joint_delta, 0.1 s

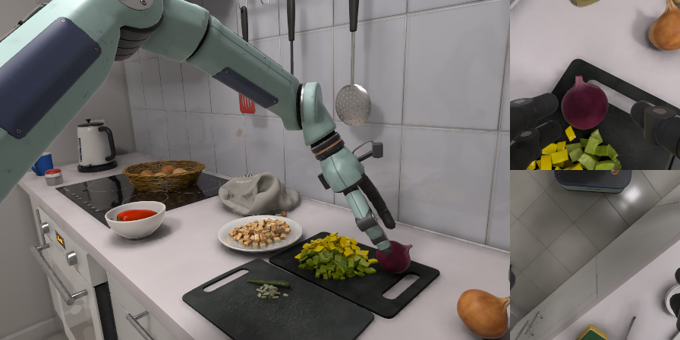R joints -31 33 8 86 -47 89 -71, 530 35 239, 0 0 -100, 0 100 0, 152, tips 0 -92 177, 15 90 178, -15 90 178. L joints 63 28 18 80 -4 53 4, 555 697 92, 50 -13 -86, -22 -98 2, 71, tips 0 47 177, 15 -46 178, -15 -46 178. Torso joints 535. Camera 373 46 389, -8 97 -25, 100 6 -6

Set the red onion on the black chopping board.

R500499500501500499500500 L511441506554515507495501t500500500i500499500m500499500
